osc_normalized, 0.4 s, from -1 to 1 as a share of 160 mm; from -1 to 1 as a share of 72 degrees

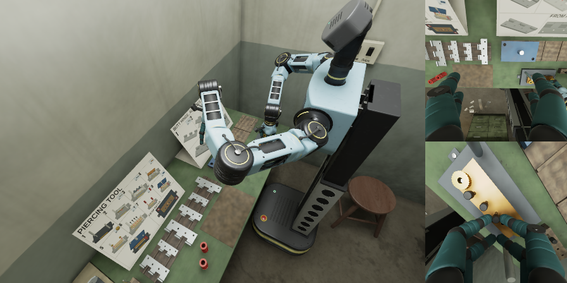R 263 -70 84, 0 1 -100, 76 -65 -1, 10, tips 19 -13 131, 19 13 131, -19 8 128, -19 -7 128. L 424 236 362, 0 0 -100, 0 -100 0, 112, tips 19 66 131, 19 -66 131, -19 -66 131, -19 66 131. Base. Camera 84 742 1002, 37 -54 -75, -87 -49 -8

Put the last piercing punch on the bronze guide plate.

[0.000, 0.000, 0.000, 0.000, 0.000, 0.000, 0.72, 0.000, -0.007, 0.000, 0.000, 0.006, 0.002, 0.000, 0.029, 0.013, 0.000, -0.032, 0.013, 0.000, 0.000, 0.000, 0.000, 0.000, 0.000, -1.00, 0.000, 0.000, 0.000, 0.000, 0.000, 0.000, 0.000, 0.000, 0.000, 0.000, 0.000, 0.000, 0.000, 0.000, 0.000]
